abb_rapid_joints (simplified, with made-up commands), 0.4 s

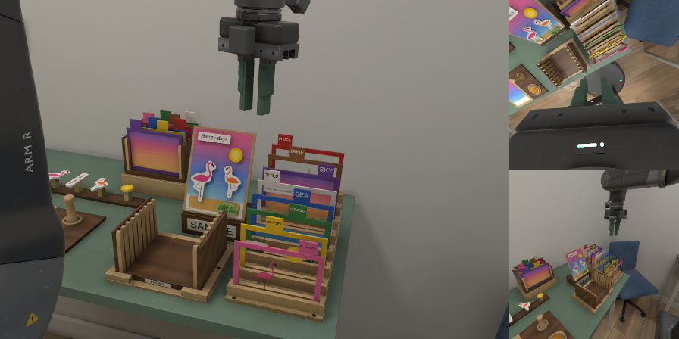R joints 10 17 71 0 93 17, 482 -141 345, -1 0 -100, -45 -89 0, 23. Torso joints 398. Camera -144 -274 518, 90 18 -40, 22 -97 4
MoveAbsJ [10.0,17.1,70.6,0.0,92.7,16.7], v10, fine, tool0;
g_MoveTo 22.6;
Set_torso [398.1];

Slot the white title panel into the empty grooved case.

MoveAbsJ [9.6,26.8,64.8,-0.2,88.3,48.0], v300, fine, tool0;
g_MoveTo 22.3;
